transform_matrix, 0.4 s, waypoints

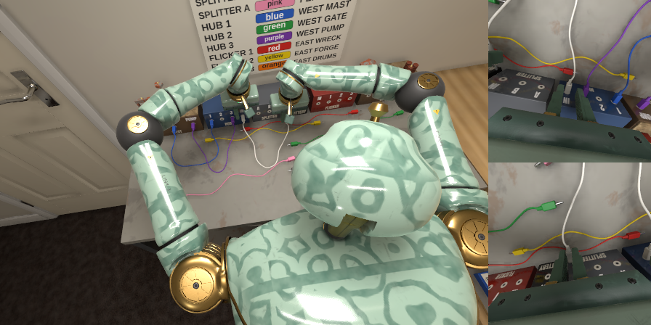R 618 -31 53, 17 0 -98, 1 100 0, 11. L 643 117 80, 18 0 -98, 0 100 0, 23. Base. Camera 85 122 692, 51 2 -86, -13 -99 -9
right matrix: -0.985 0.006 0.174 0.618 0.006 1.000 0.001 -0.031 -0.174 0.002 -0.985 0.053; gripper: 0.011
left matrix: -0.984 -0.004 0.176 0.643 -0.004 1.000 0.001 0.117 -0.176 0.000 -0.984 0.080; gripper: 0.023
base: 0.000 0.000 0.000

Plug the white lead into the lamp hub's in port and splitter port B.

right matrix: -0.985 0.008 0.173 0.618 0.008 1.000 -0.001 -0.031 -0.173 0.001 -0.985 0.054; gripper: 0.000
left matrix: -0.985 -0.003 0.175 0.613 -0.003 1.000 0.000 0.149 -0.175 -0.001 -0.985 0.104
